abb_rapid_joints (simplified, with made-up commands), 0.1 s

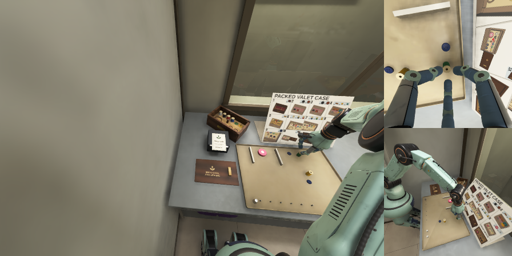R joints 38 41 79 10 50 -5, 475 -362 63, 8 0 -100, 78 -63 7, 25, tips 0 -21 147, 18 10 146, -18 10 146. Torso joints 268. Base. Camera 51 217 665, 66 6 -75, 9 -100 0
MoveAbsJ [37.5,41.0,78.9,10.2,50.2,-4.6], v10, fine, tool0;
g_MoveTo 25.1;
Set_thumb [0.0,-20.6,146.6];
Set_index [17.8,9.9,146.3];
Set_middle [-17.9,10.3,146.5];
Set_torso [268.3];
Set_base [0.0,0.0,0.0];

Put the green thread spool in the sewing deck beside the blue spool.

MoveAbsJ [37.5,42.7,79.2,10.5,48.1,-5.0], v150, fine, tool0;
g_MoveTo 30.3;
Set_thumb [0.0,-23.6,146.6];
Set_index [20.7,11.9,146.3];
Set_middle [-19.9,11.3,146.5];
Set_base [0.1,0.0,0.0];
